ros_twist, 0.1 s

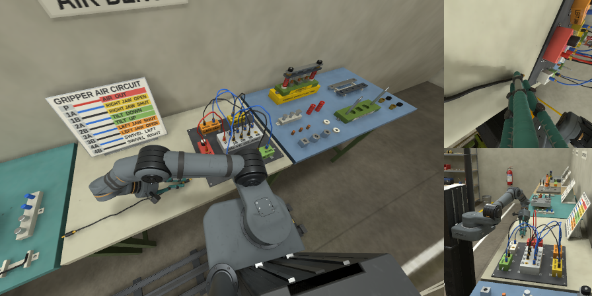R 327 285 27, 19 -71 -68, 92 -11 37, 20. Base. Head -13 55. Camera 10 152 715, 56 -13 -82, -22 -98 0

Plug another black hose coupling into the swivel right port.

twist: {linear: {x: 0.002, y: -0.004, z: -0.019}, angular: {x: 0.00, y: 0.00, z: 0.00}}
gripper: {position: 0.020}
cmd_vel: {linear: {x: 0.000, y: 0.000}, angular: {z: 0.00}}
head: {pan: 0.00, tilt: 0.00}
